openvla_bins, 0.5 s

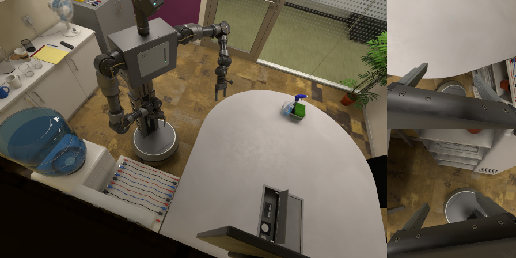R -296 -32 1480, -7 79 61, -99 1 -13, 110. L 227 -263 1515, 6 87 49, -65 40 -64, 110. Base. Camera 2128, 11 -52 -85

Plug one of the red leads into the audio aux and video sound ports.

128 128 128 128 128 128 255 79 154 187 157 96 77 255 128 128 128
